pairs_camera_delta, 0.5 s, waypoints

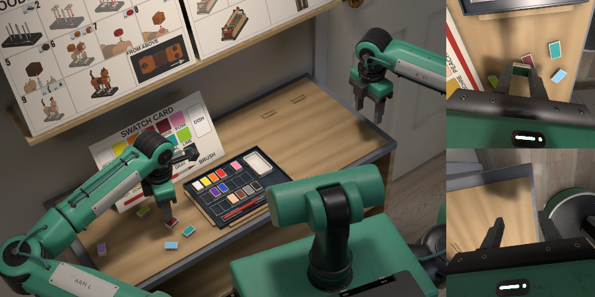R 376 -93 1793, 8 72 69, 55 55 -64, 60. L -140 149 1698, 7 71 70, 30 65 -70, 29. Base. Camera 1331, -8 -71 -70

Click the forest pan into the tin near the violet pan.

R: position x=+1 y=+0 z=+0 | L: position x=+107 y=-20 z=+10 rotation rx=-1.0 ry=-8.4 rz=-8.4 grip=-11 | base forward=+0 left=+0 turn_left=+0.0
